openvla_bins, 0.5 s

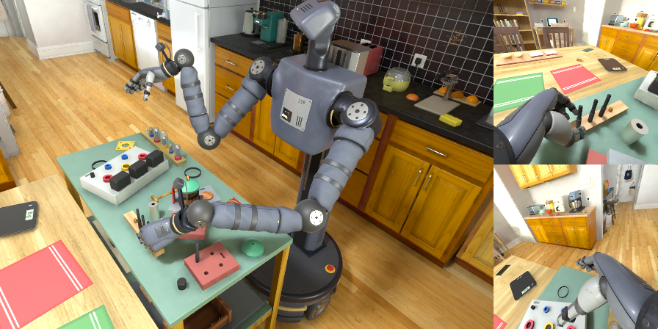R -416 -269 1237, -51 86 -9, -77 -40 50, 96, tips 15 -12 123, 21 106 124, 4 106 125, -13 107 122, -28 104 102. L -289 208 988, -38 33 86, 84 -27 48, 14, tips 15 -26 124, 15 -67 126, 6 -43 74, -10 -40 66, -21 -39 60. Base. Camera 1547, 6 -82 -57

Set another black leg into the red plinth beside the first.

128 128 128 128 128 128 255 128 128 128 128 128 128 128 128 128 128 128 128 128 128 128 128 128 128 128 128 128 7 127 123 128 129 137 128 128 128 128 128 128 128 128 128 128 128 128 128
